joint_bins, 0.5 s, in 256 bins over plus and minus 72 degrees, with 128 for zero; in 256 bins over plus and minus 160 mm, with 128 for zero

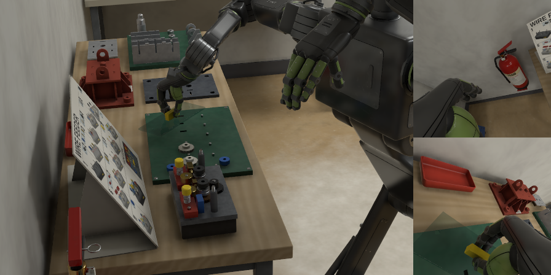R joints 112 98 -126 128 -138 89 -76, 321 -492 936, -1 0 -100, 36 -93 0, 9, tips 15 34 124, 24 59 125, 7 59 125, -10 42 56, -22 42 51. L joints 128 54 -80 113 95 -100 60, 402 209 1279, 0 0 -100, -100 0 0, 96, tips 15 12 123, 21 -106 124, 4 -106 125, -13 -107 122, -28 -104 102. Torso joints 448. Base. Camera 1109 1028 1766, -45 -76 -47, -85 53 -4

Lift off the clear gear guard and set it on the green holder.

108 124 131 124 121 116 139 0 128 128 128 128 128 128 128 128 128 128 128 128 128 128 128 128 128 128 128 128 128 128 255 128 128 128 128 128 128 128 128 128 128 128 128 128 128 128 128 128 128 128
